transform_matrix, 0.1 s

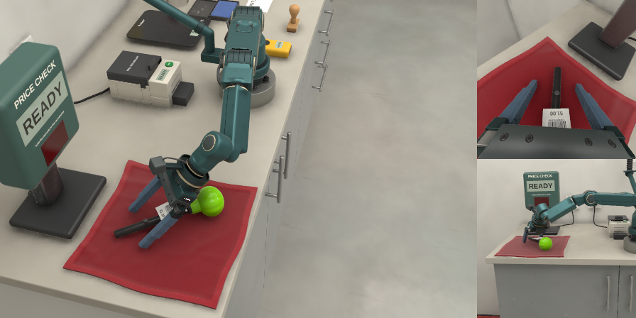R 504 -87 24, 36 -59 -72, -81 -58 7, 80. Camera 1104 279 853, -69 -19 -69, -26 97 0
matrix: 0.456 -0.812 0.363 0.504 -0.558 -0.579 -0.594 -0.087 0.693 0.069 -0.718 0.024; gripper: 0.080

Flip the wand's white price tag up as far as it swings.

matrix: 0.457 -0.805 0.378 0.502 -0.597 -0.593 -0.541 -0.085 0.660 0.021 -0.751 0.028
